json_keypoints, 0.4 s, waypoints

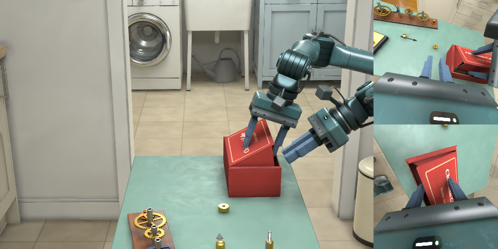R 520 -32 101, 33 1 -94, 94 1 33, 60. L 472 101 136, 81 3 -58, 4 -100 0, 18. Base. Camera 673 1271 642, 2 -94 -35, -100 -1 -1
{"right": {"points": [480.2, -33.4, 214.7, 482.1, -32.2, 88.2, 557.6, -31.7, 114.6]}, "left": {"points": [375.1, 97.4, 206.5, 473.1, 82.0, 136.4, 471.7, 119.5, 136.3]}, "base": [0.0, 0.0, 0.000]}

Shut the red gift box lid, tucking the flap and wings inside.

{"right": {"points": [482.0, -34.3, 211.7, 480.7, -32.4, 85.4, 556.0, -32.1, 109.3]}, "left": {"points": [387.4, 114.1, 226.0, 477.1, 98.6, 145.6, 475.5, 136.1, 145.4]}, "base": [0.0, -0.1, 0.000]}
